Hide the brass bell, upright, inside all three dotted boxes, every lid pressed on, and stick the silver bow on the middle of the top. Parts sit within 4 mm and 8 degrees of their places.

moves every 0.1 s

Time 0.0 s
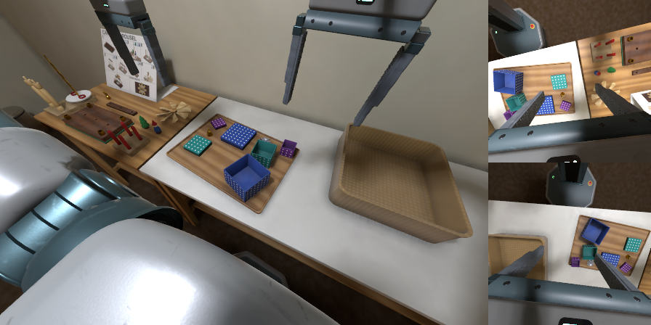C553 R536550316500600500414500551128e608495272 L429558369500600500414500551128e367505312

R500499498 L500499498
B500502505
B500507516
R499499499 B500513532
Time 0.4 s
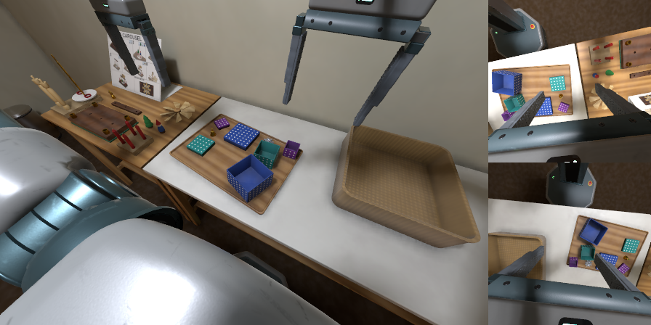C553 R536550316499600500414500551128e608495271 L428558369499600500414500551128e368505313

B499519548
B498525560
B498528568
B498529572
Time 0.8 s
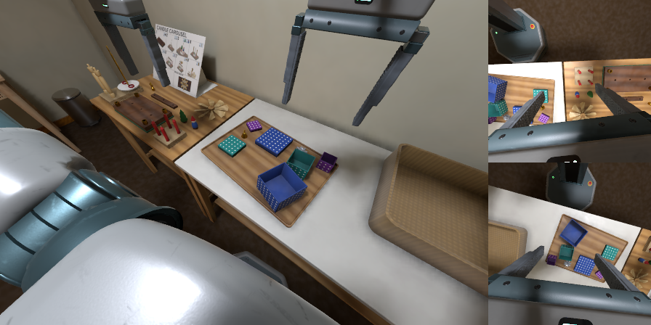C553 R536550316500600499414500551128e611495268 L428558369500600500414500551128e371505314

L501498498 B498529572
B499527566
B499523557
B499518545
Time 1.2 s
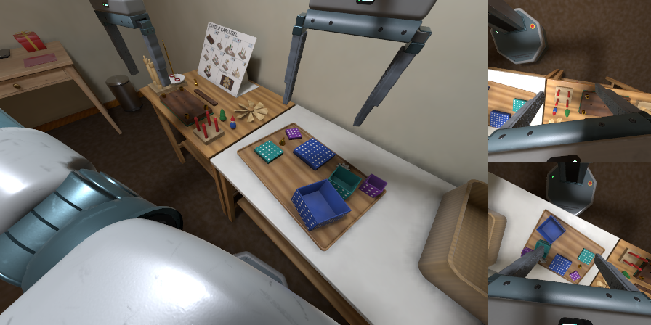C553 R536549316500600499414500551128e610495269 L429558369500600500414500551128e370505313

B499512530
B500505514
hold
hold
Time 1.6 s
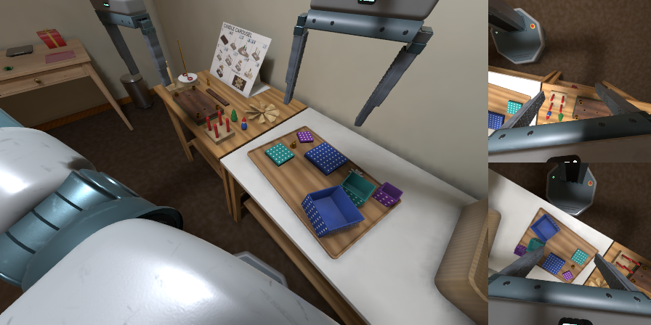C553 R537549316500600500414500551128e608495272 L429558369500600500414500551128e368504312

hold
hold
hold
hold
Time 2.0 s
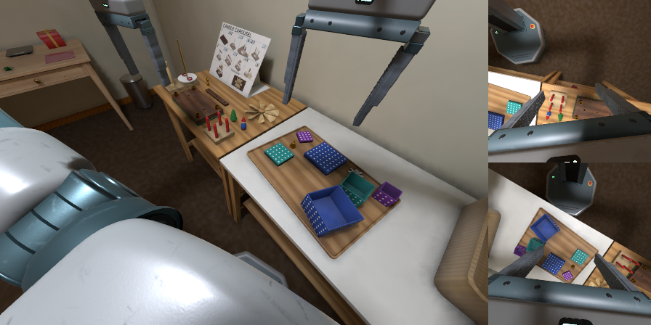C553 R536550316500600499414500551128e608495272 L429558369500600500414500551128e368505311

hold
hold
hold
hold
R509507498500501500487
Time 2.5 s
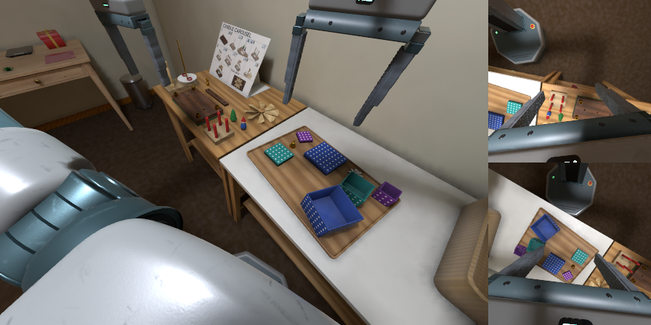C553 R536550316500600500414500551128e608495272 L429558369500600500414500551128e367505312

R519515497500503500474
R534528496500506500500
R545538495500507500486
R553544494500509500500
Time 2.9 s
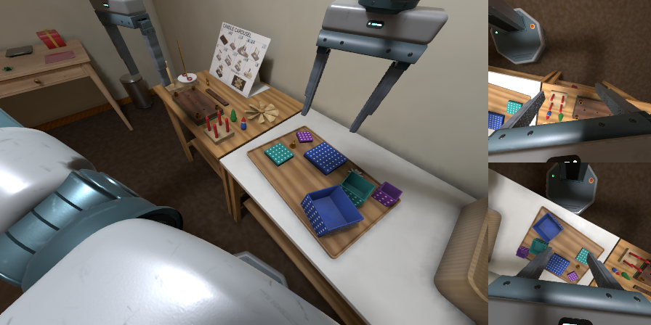C553 R544557316500600500416500555088e615500270 L429558369500600500414500551128e367505312

R556547493500509500487e544531477
R557548493500509500500
R558548494501509500487
R558549494501509500500
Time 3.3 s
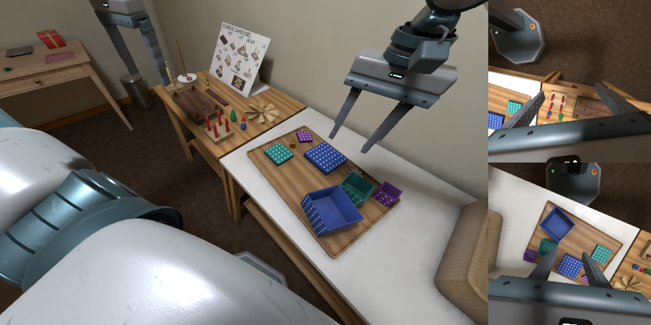C553 R562572314499600500422500563062e629510262 L428558369500600500414500551128e367505312

R558549494500510499487
R558549494500510499500e533533471
R556550494500509499487
R548553494500508500500
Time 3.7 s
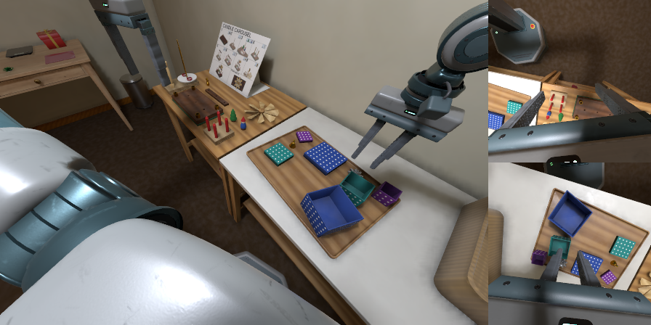C553 R580588313500600500429500571036e641521253 L428558369500600500414500551128e367505312

R538557495500506500500
R524553496
R513544498501502499500
R504528499
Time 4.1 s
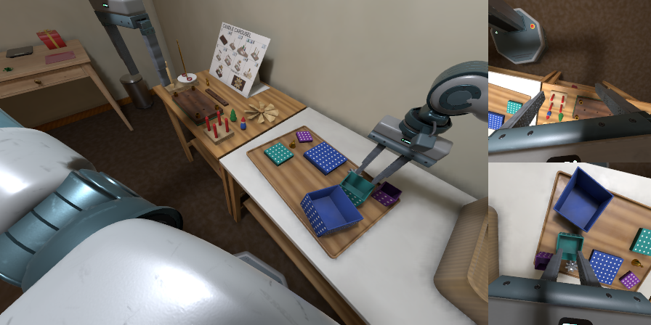C553 R590605312499600499433500574036e646532248 L428558369500600500414500551128e367505312

R501515499
Re499501502
hold
hold
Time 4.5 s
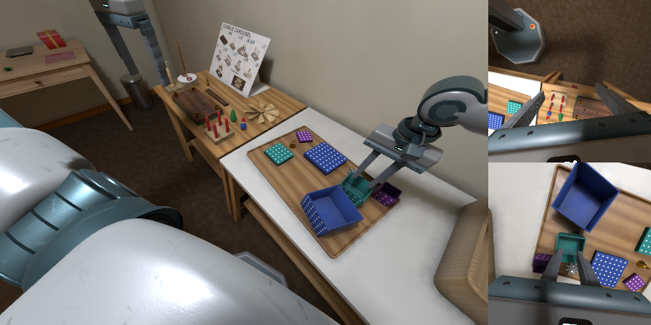C553 R590609312500600500433500575036e646534248 L428558369500600500414500551128e367505312

hold
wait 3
R501498498
R501498497
hold
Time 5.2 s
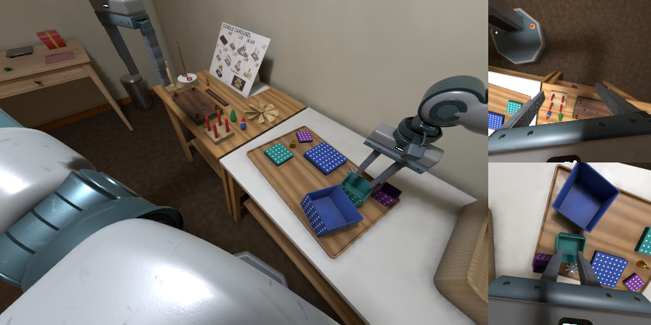C553 R590609312500600500433500575036e647534248 L428558369500600500414500551128e367505312

R500499498
hold
hold
R500508499500500500503
R500517498500500500506
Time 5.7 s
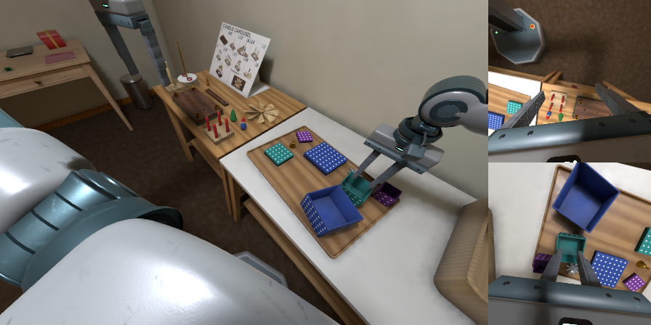C553 R590609312500600500433500575039e647534248 L428558369500600500414500551128e367505312

R500527498
R499531498
R499527499
R500519499
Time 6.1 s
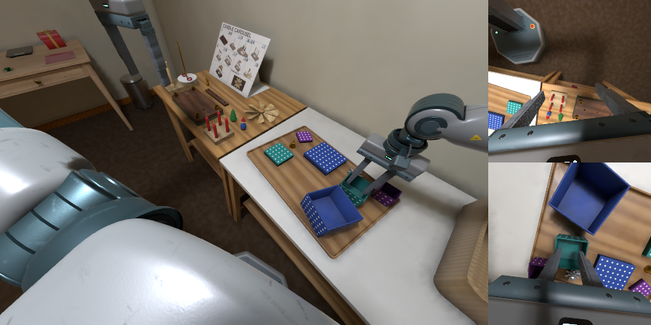C553 R590618312500600500433500575042e647539249 L428558369500600500414500551128e367505312

R500510499500500500500
R500504499500500500515
hold
R500499499
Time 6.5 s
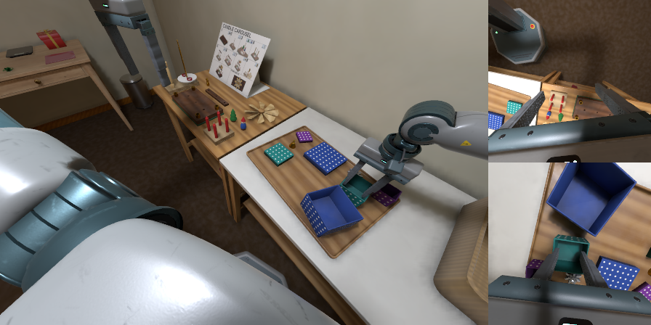C553 R590621312500600500433500575053e647541250 L428558369500600500414500551128e367505312

hold
R501496499
R501488499
R500476499e500485497
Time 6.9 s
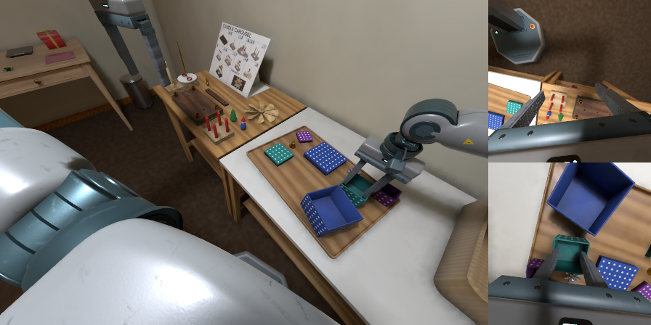C553 R590619312500600500433500575053e647541249 L428558369500600500414500551128e367505312

R500460498e498476497
R499446498e497469496
R495438495500502500500e496465495
R489437491500505500500e494464496
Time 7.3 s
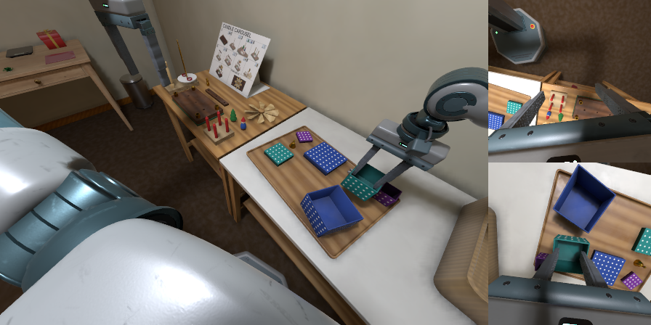C553 R589603311500600500434500575053e646532248 L428558369500600500414500551128e367505312

R476450482500511500500e492467499
R464467473500517500500e490472504
R455483467500522500500e489478508
R451493464500524501500e487481512
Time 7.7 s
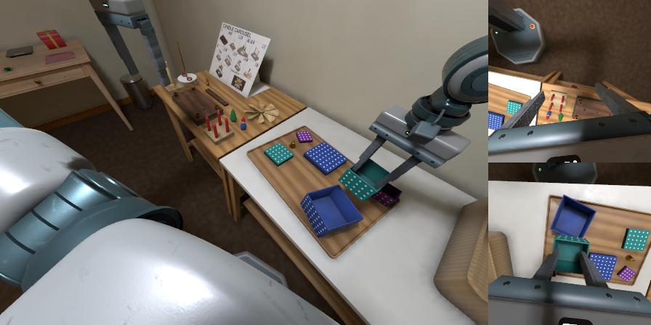C553 R578592304501600501449500586053e644522248 L428558369500600500414500551128e367505312

R450501464499524501500e485484516
R453507465499522501500e484487519
R465516473499516501500
R479521483500510501500
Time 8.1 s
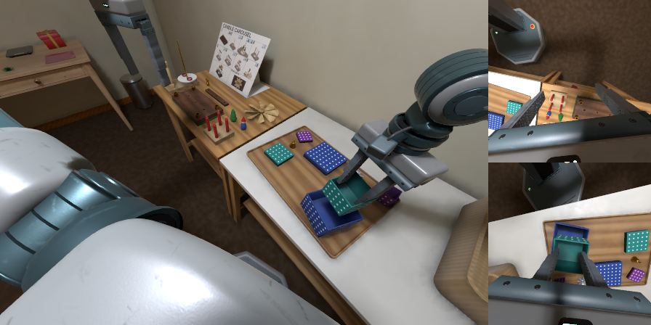C553 R565595294501600500469500595053e639517253 L428558369500600500414500551128e367505312

R490518491
R497511496500502501500
R499504498
hold
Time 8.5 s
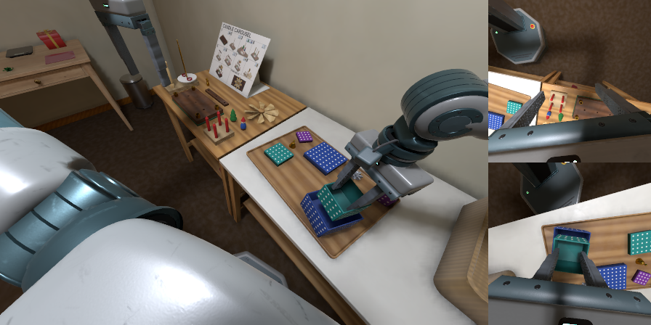C553 R563599293500600500472500596053e638519255 L428558369500600500414500551128e367505312

hold
hold
hold
R500508499
R500518499
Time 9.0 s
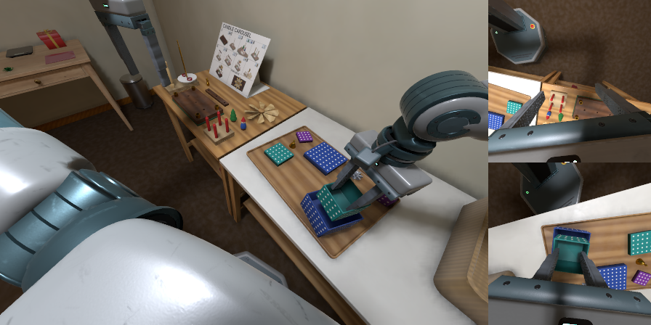C553 R563600293500600500472500596053e639520256 L428558369500600500414500551128e367505312

R500532498499500500500
R500541499e499525512
R500544498499500500500
R500540498
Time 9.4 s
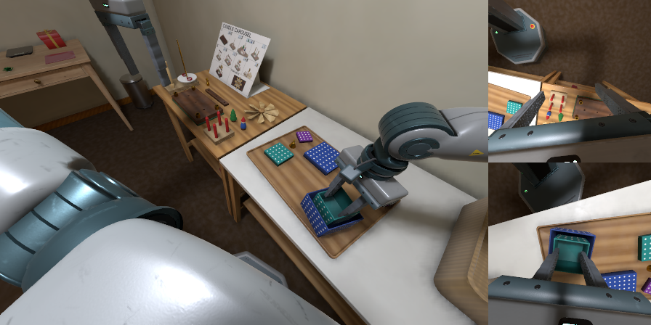C553 R563612293500600499472501596053e639527259 L428558369500600500414500551128e367505312

R500530498
R500520499500500500500
R500511499
hold
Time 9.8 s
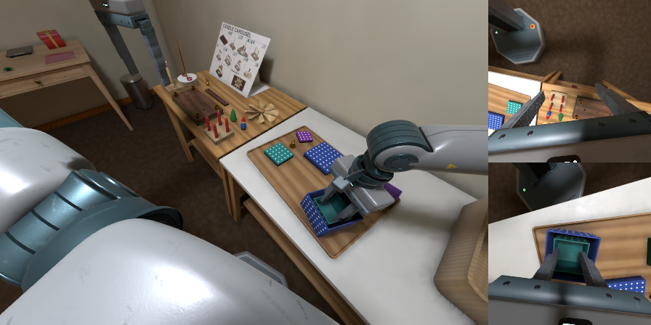C553 R563619293500600498472502596053e639532261 L428558369500600500414500551128e367505312

hold
hold
R501499499500500500490
R501499499500500500490
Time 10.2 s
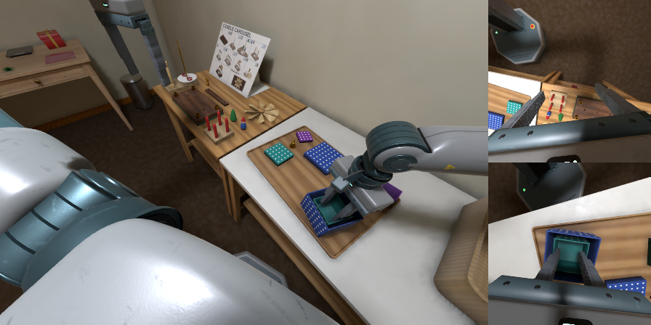C553 R563619293500600498472502596043e639533261 L428558369500600500414500551128e367505312

R501499499500500500490
R500500499500500500497
hold
hold
hold
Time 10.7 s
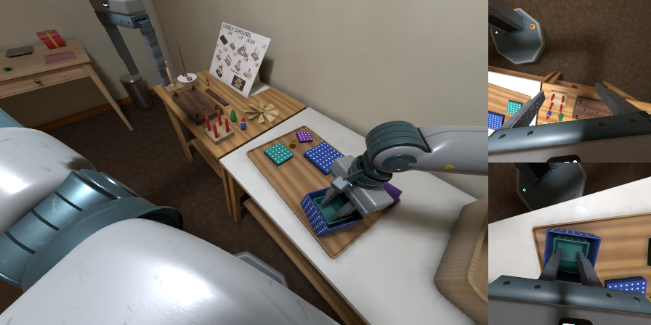C553 R563620293500600498472502596040e639533261 L428558369500600500414500551128e367505312

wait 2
R500488499
R502477499
R512465502501497500500
R526461506501494500500
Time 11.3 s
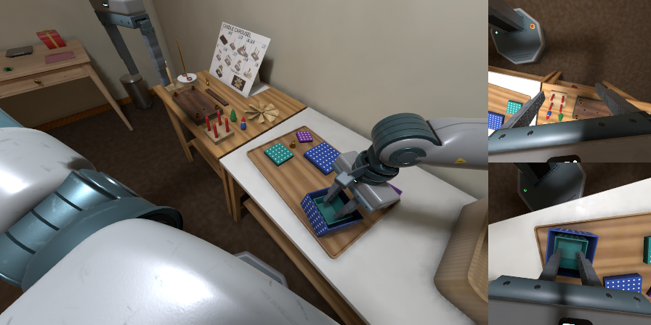C553 R564614293500600498471502596040e639530259 L428558369500600500414500551128e367505312

R544469511501490500500e519486463
R558482515500488500491
R566494518500486500500
R570501519500485500488
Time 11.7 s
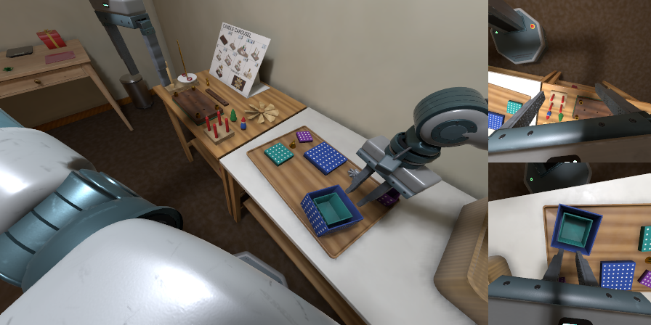C553 R579607298500600499460501592031e646527247 L428558369500600500414500551128e367505312

R571505519501484500500
R572508519501484500491
R571509519501484499500e513514474
R568511518501485499500e509512481
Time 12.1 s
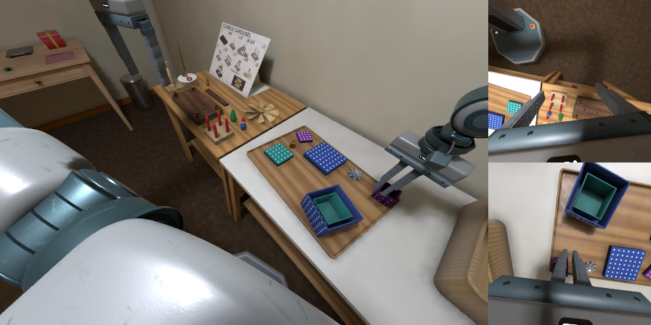C553 R601609304499600499445500583013e652533236 L428558369500600500414500551128e367505312

R556514515501488499500
R541516510501491499500
R523513506
hold
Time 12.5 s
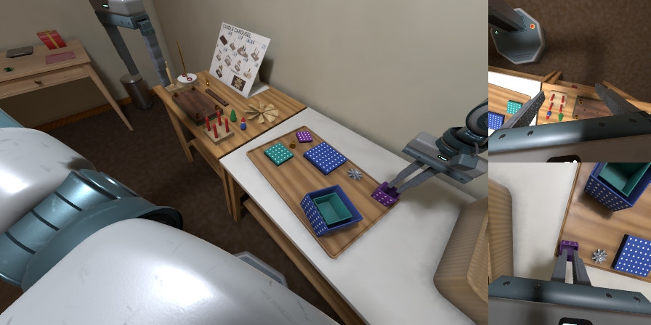C553 R616614308499600499436500577013e653537232 L428558369500600500414500551128e367505312

hold
hold
R500500499
hold
hold
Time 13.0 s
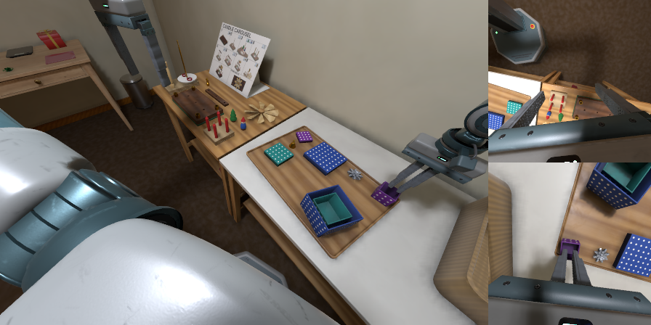C553 R617614309500600500435500576013e654537232 L428558369500600500414500551128e367505312

R500506499
R500513499500500500503
R500520499
R501522499
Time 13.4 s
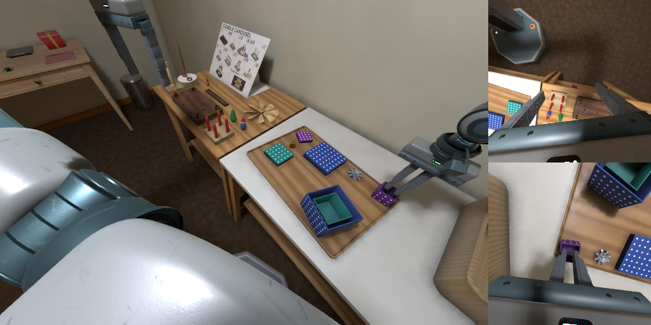C553 R617619309500600500435500576016e654539233 L428558369500600500414500551128e367505312

R501519499
R500514499
hold
R500503499500500500513
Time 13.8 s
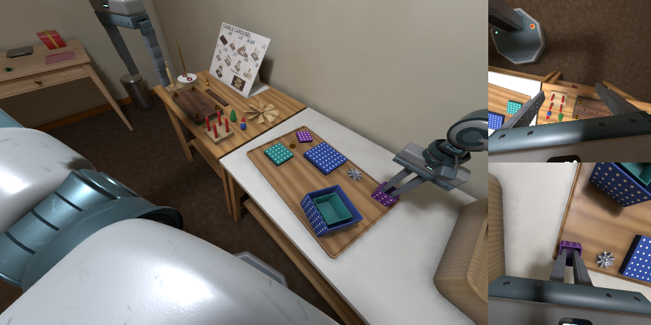C553 R617623309500600500435500576016e654542233 L428558369500600500414500551128e367505312

hold
R500499499
R500498499
R500496499
R497489498500501500500
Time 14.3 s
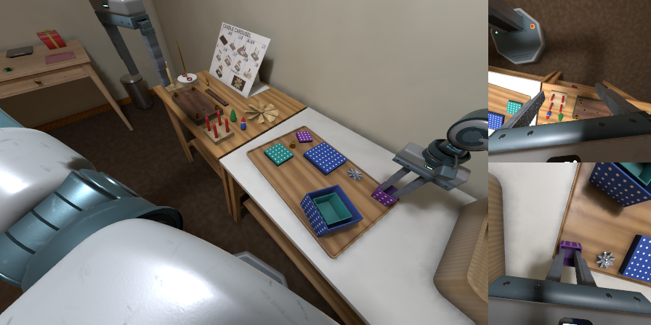C553 R617623309500600499435500576025e654542233 L428558369500600500414500551128e367505312

R492480496500502500500
R478471492500505500500e497483503
R463465488500508500500e495477506
R451463485500511500500
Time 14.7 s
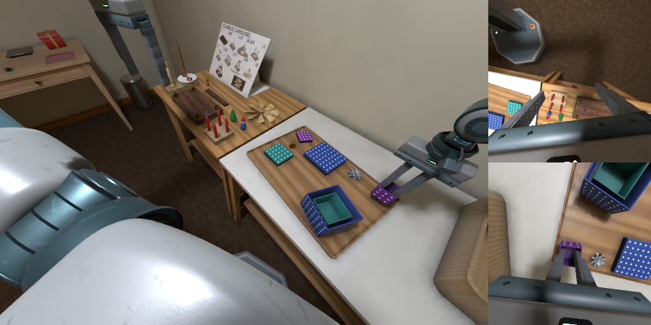C553 R610614307500600500440500580025e653537234 L428558369500600500414500551128e367505312

R445463483500512500500
R442465482500513500500
R440468481500513501500
R438474480500514501500e483474525
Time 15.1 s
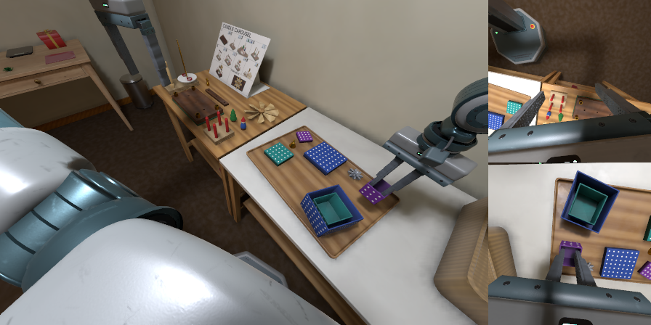C553 R591603301500600500452500588025e650529239 L428558369500600500414500551128e367505312

R436481480500514501500
R434489479499514501500
R436496480499514501500
R446501483499512501500
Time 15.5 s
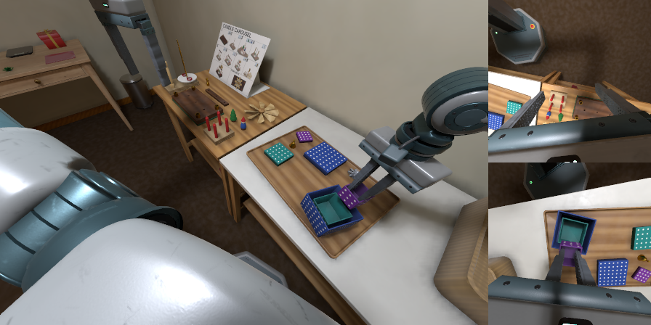C553 R571600295501600500466500594025e643522249 L428558369500600500414500551128e367505312

R459505487500509501500
R475504491500506501500
hold
hold
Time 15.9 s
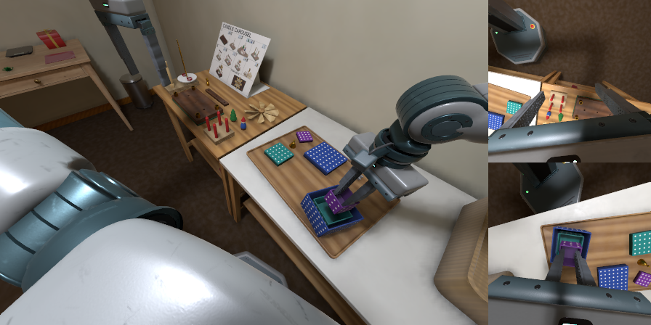C553 R563601293500600500472500596025e638520256 L428558369500600500414500551128e367505312

hold
R500500499
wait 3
R500508499
R500517499e500509505
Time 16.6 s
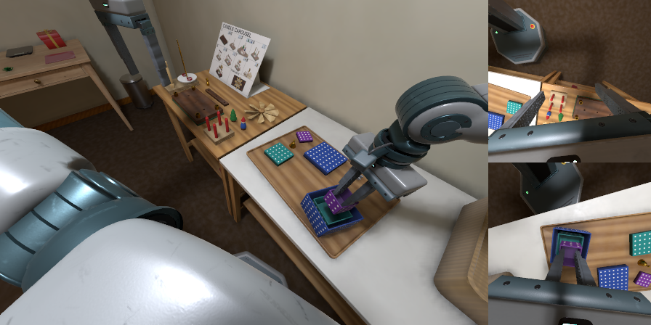C553 R563601293500600500472500596025e638521256 L428558369500600500414500551128e367505312

R499530499e500518509
R499539499e500524511
R499542498500499500500e501528511
R500538498e501526509
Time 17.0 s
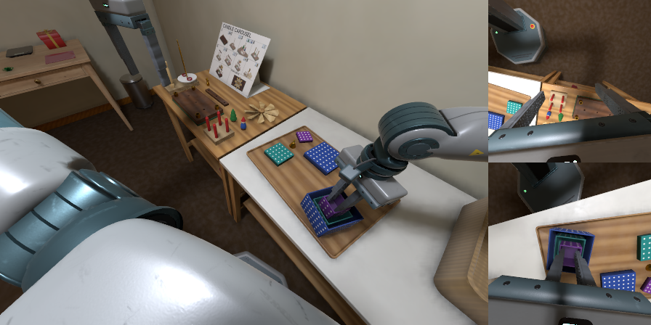C553 R563612293500600499472501596025e638527259 L428558369500600500414500551128e367505312

R500529498
R500519498
R500510499
R500505499
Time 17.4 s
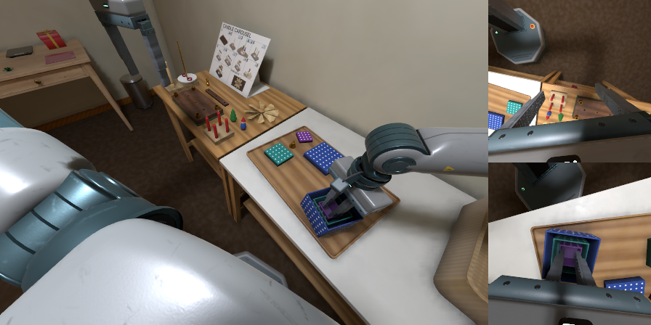C553 R562620293500600499471501596025e638533261 L428558369500600500414500551128e367505312

hold
hold
hold
R500499499501500500490
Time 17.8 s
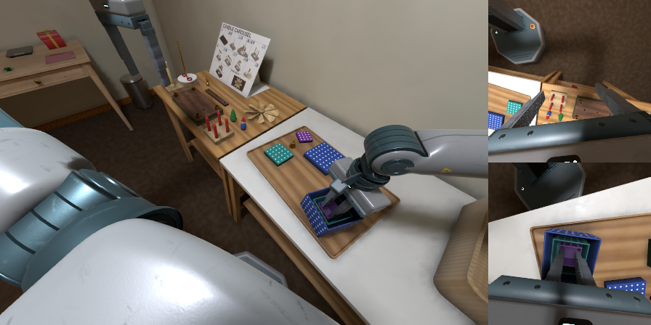C553 R562621293500600499471501596025e639533261 L428558369500600500414500551128e367505312

hold
hold
hold
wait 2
R501489499
